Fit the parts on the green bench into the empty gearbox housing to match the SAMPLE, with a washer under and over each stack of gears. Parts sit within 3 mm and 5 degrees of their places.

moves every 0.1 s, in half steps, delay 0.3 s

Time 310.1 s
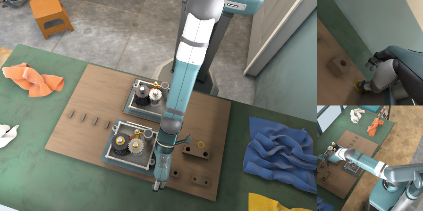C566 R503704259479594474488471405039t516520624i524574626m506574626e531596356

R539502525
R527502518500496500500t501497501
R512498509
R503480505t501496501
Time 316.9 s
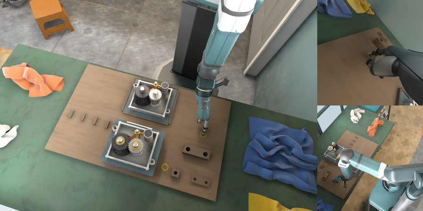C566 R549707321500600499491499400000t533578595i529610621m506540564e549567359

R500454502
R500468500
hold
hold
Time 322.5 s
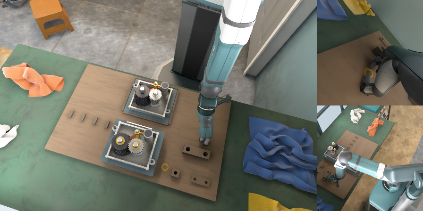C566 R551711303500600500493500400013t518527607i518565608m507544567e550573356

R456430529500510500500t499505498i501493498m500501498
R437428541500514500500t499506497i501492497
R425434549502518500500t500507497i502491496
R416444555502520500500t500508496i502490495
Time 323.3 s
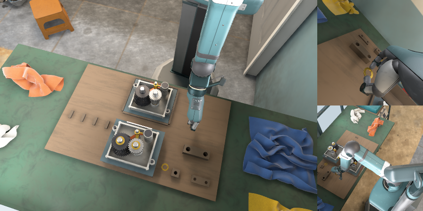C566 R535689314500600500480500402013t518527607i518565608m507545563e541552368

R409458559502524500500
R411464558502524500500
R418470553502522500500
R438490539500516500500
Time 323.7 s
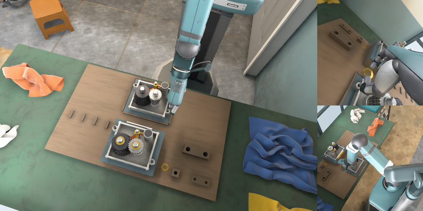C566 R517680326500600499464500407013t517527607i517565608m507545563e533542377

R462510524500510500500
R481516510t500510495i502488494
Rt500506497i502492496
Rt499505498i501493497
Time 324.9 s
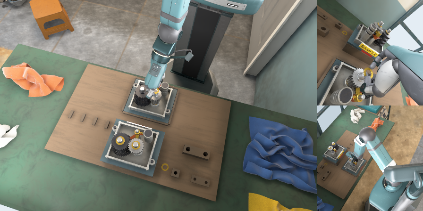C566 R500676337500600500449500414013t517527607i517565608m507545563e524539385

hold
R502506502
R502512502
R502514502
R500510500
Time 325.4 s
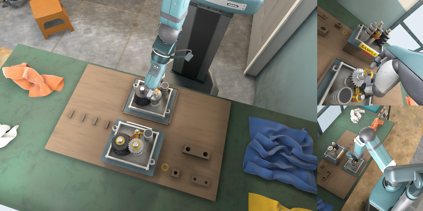C566 R499676337500600500449500414013t517527607i517565608m507545563e524539385

R500510500
R500510500
hold
hold
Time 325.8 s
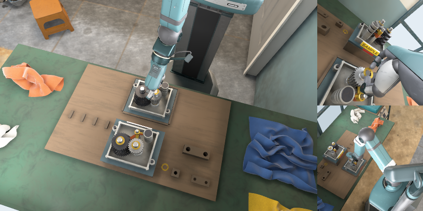C566 R500678337500600500449500414013t517527607i517565608m507545563e523541384

hold
hold
hold
hold
hold
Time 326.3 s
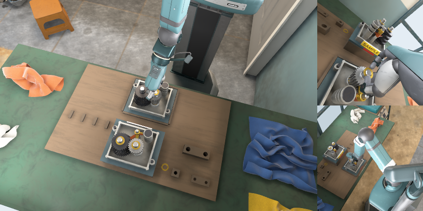C566 R500679337500600500449500414013t517527607i517565608m507545563e523542383

hold
R500506500
R500514500
R500518500
R500516500
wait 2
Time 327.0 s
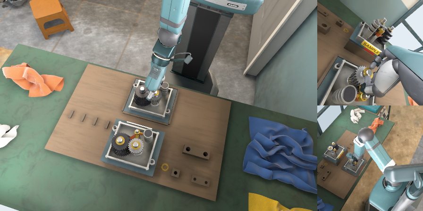C566 R500680337500600500449500414013t517527607i517565608m507545563e522543382

R500500500
hold
Rt499504498i501494497
Rt500501499i500498499
Rt500499500i500501500
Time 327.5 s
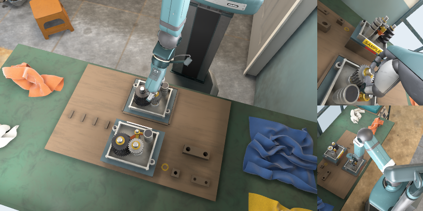C566 R500683337500600500449500414013t517527607i517565608m507545563e521544381

Rt500496500i500503500
Rt499494501i499506500
Rt499494500i499508500m500499505
Ri499506499m500499506
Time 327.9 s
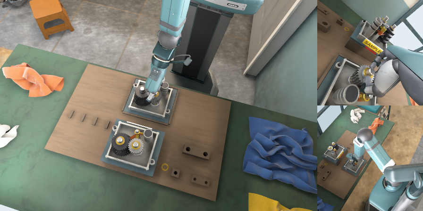C566 R500683337500600500449500414014t517526607i517566608m507545563e521544381

Rt500498499m500500506
Rm500500506
Rm500500505
R500496500m500499504
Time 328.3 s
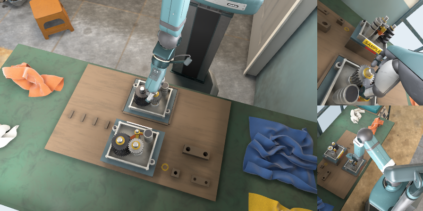C566 R500683337500600500449500414024t516520607i516574608m507544567e521544381

R500484498
R504472493500498500500m500500501
R517468469500492500500
R530472439500486500500
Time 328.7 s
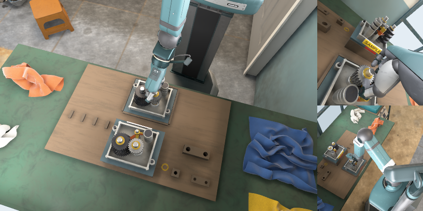C566 R500682337500600500449500414024t516519606i516574607m507543573e522544381

R544486416500482500500
R549500402500480500500
R548510398500482500500
R542514397500484500500
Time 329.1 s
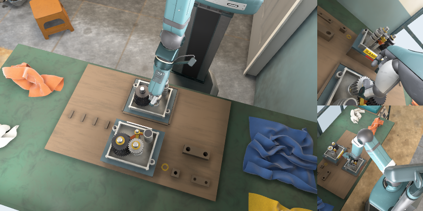C566 R504677329500600500454500411024t516519606i516574607m507544574e526541382

R533514393498486500500
R519514389498490500500
R505516390498494500500
R494518392498496500500
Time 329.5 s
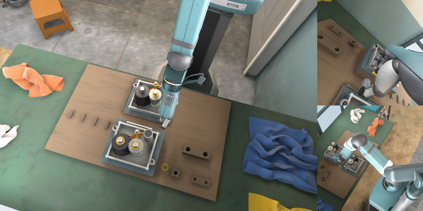C566 R512679308500600501466501406024t516519606i516574607m507544574e532546375

R485526394498496500500
R484536398
R486554417
R489566440
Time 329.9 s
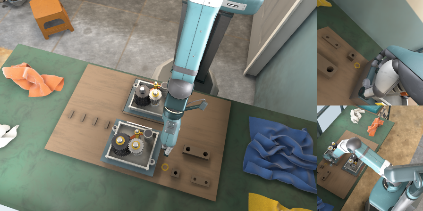C566 R513682286500600500470501404024t516519606i516574607m507544574e533557366

R493564468
R495552487
R496530499498500502500
R498512502
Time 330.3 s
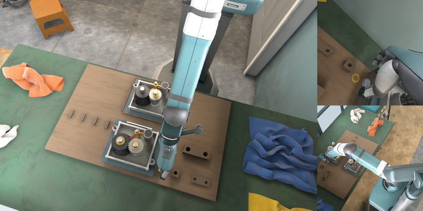C566 R510693271501600501471501404024t516519606i516574607m507544574e532575359

R500502502
hold
R500504500
R500520500
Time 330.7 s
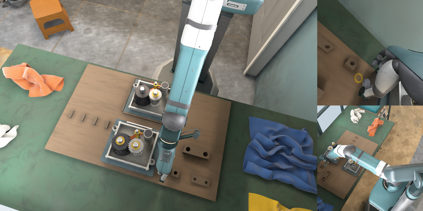C566 R510699270500600500472500404024t516519606i516574607m507544574e532582357

R500538500
R500550500
R500550500
R500538502
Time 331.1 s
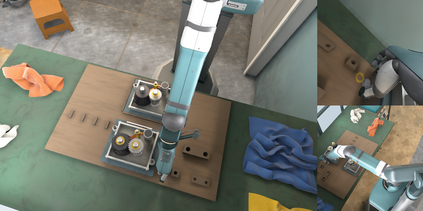C566 R510701270500600500472500404024t516519606i516574607m507544574e532584357

R500526502
hold
R500506500
hold
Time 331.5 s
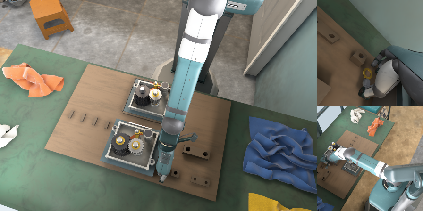C566 R510710270500600500472500404024t516519606i516574607m507544574e531592356

hold
Rt500504500i500496501
hold
Ri500495500
Rt501503500i501495500
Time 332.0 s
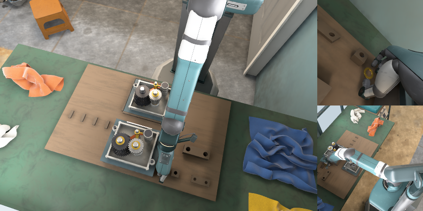C566 R510711270500600499471499404024t516519606i516574607m507544574e531594356

Rt501503500i501495500
Ri501496500
Rt500503500i500496500
Rt500503500i500496500
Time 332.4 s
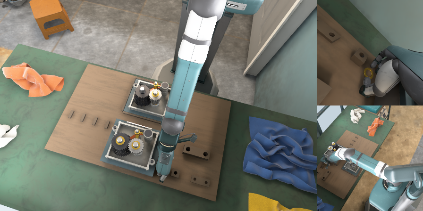C566 R510711270500600499471499404017t517524606i517568607m507544574e531594356

Rt500501500i500501500
Ri500499499
Rt500502499i500497499m500500497
hold
Rt500503499m500500497
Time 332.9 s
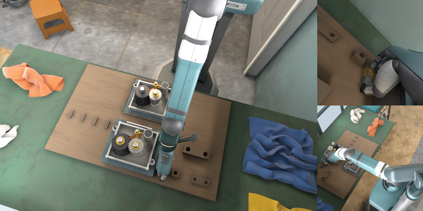C566 R510711270500600500472500404013t517526607i518565607m507544574e531594356

Ri501496499m500500497
Rm500500497
R500502500t500503498i501494498m500500497
R500494500t500507497i501491496m500500497
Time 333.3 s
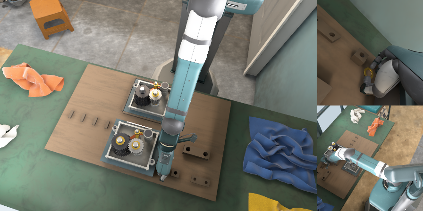C566 R510711270500600500472500404013t517526606i517565607m507544571e531594356

R500486500t501510496i502488495m500500497
R500472502m500500497
R499460506t500508497i502490497m500500497
R499438514t499505498i501493498m500501498
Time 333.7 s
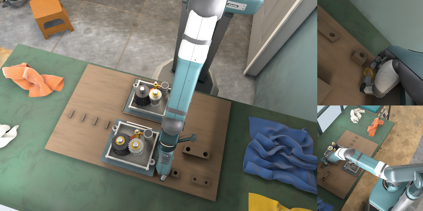C566 R510711270500600500472500404013t518527607i517565608m507544567e531593356

R499424531m500501498
R498420553502502500500t499506497i501493496
R498428573502504498500t499507497i501492496
R498442590502506498500t500508496i502491495
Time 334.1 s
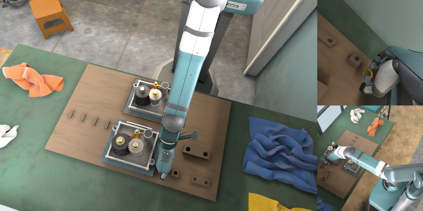C566 R510703271500600499471499404013t518527607i518565609m507544564e531585357

R498456598500506498500t500509496i502489495
R493466603500508500500t500510495i503488494
R489470604502508500500t500512494
R478474604502510498500i502487493
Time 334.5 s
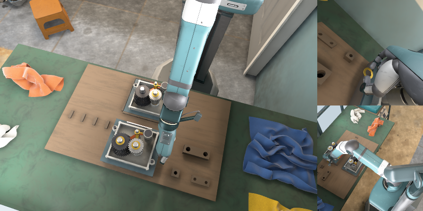C566 R510688285500600500469500405013t518527607i517565608m507545562e531565363

R469474602502514498500
R457474597502516498500
R450474595502518500500
R442474591502520500500
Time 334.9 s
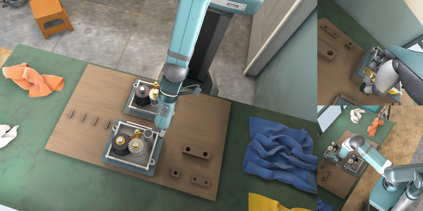C566 R507681305500600499463499407013t518527607i519565609m507545562e529551372

R439476589502522500500
R438480584502522500500
R444486575502520500500
R459504554502514500500
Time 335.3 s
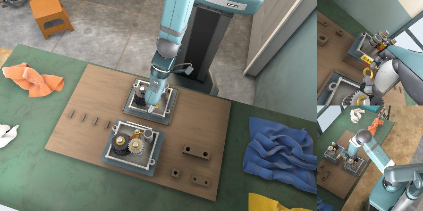C566 R498676325500600499452500412013t518527607i517565608m507545562e525542381

R474518533500508500500
R486518515t498508496i502490495
Rt498504498i501493497
R498500502500500500500
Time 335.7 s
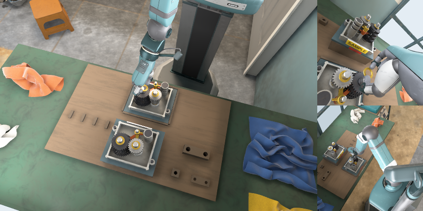C566 R489673338500600500441500419013t518527607i517565608m507545562e520538389

hold
R500502500
R500506500
R502512502
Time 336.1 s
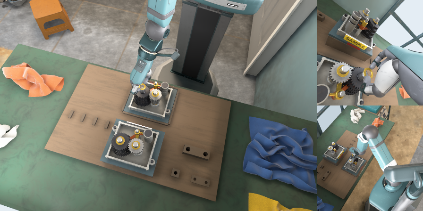C566 R487676341500600500439500420013t517527607i517565609m507545562e518540388

R500514502
R500512500
R500510500
R500510500
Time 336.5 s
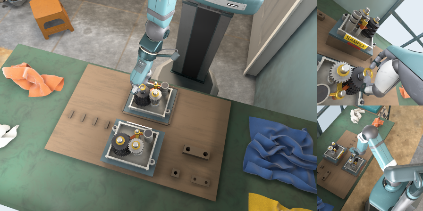C566 R487677341500600500439500420013t517527607i517565609m507545562e517540388

hold
R500502500
hold
hold
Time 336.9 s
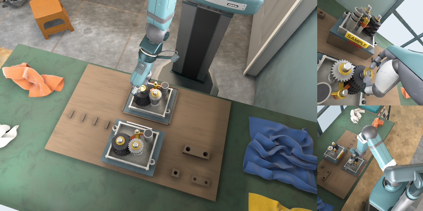C566 R487679341500600500439500420013t517527607i517565609m507545562e516542386

R500508500
R500514500
R500518500
R500516500
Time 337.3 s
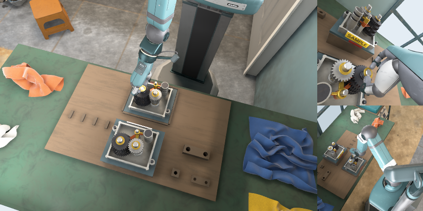C566 R487680341500600500439500420013t517527607i517565609m507545562e516543386

hold
R500502500
Rt500505497i502492496
hold
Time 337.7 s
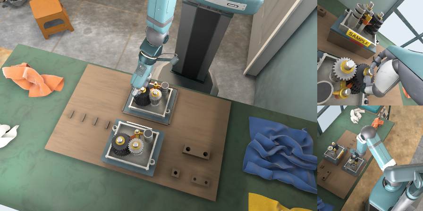C566 R487683341500600500439500420013t517527607i517565609m507545562e515545385

Rt499504498i501494497
Rt500501499i500498499
Rt499499500i499501500
Rt499496500i499503500
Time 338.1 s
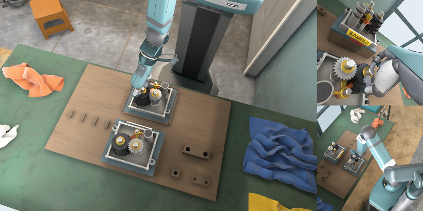C566 R487683341500600500439500420013t517527607i518565608m507545562e515545384

Rt499494501i499505500
Rt499487504i498516504m500499505
Rt498485509i499515507m500499506
Rt498489507i499512506m500501507
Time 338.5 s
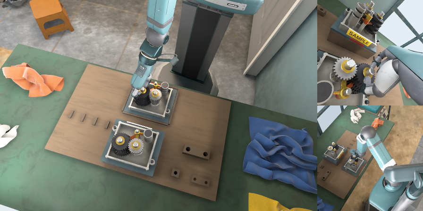C566 R487683341500600500439500420016t516525607i517567609m507545562e515545384

Ri500506504m500500506
Rt500499501m500500505
Rt501500500m500499504
hold
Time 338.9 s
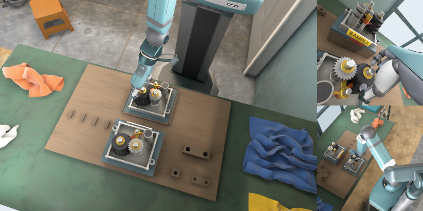C566 R487683341500600500439500420039t514510615i516583615m507545569e515545384

R500498500
R500486500
R500470500
R503448503
R506430508
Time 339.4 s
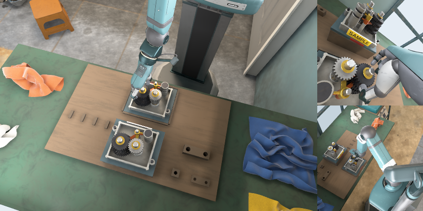C566 R487683341500600500439500420039t515510615i516585617m507544574e515545384

R514414511500498500500
R521406515
R526404520
R530408523500498500500
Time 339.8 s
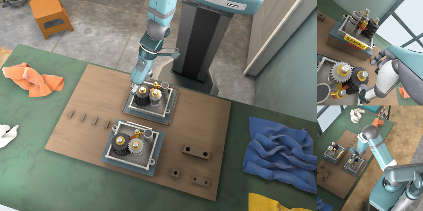C566 R487673341500600500439500420039t515510615i516585617m507544574e519538390

R532416524502496500500
R530430523
R519468515
R509506506500500498500
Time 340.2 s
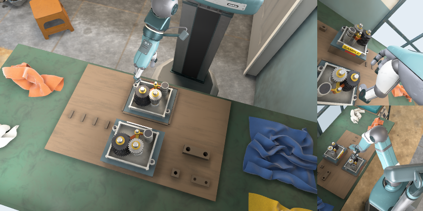C566 R492654345500600499440499420040t515510615i516585617m507544574e531524404

R502520500
hold
R502500500
hold
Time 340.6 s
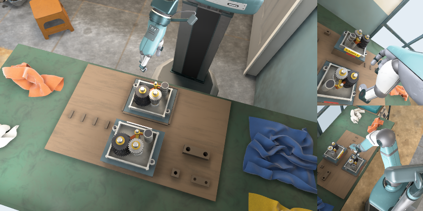C566 R496646349500600500442499419040t515510615i516585617m507544574e537519412

hold
hold
hold
hold
